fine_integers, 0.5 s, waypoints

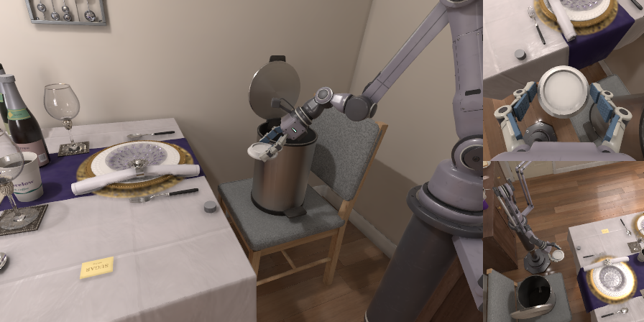R 478 -84 124, 63 22 -74, 33 -95 0, 95. Camera 271 641 504, 31 -81 -49, -92 -38 6
47790,-8402,12424,-27881,-4678,-10666,9502

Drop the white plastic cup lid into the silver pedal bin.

46868,-26498,12312,-29683,2040,-11648,8929
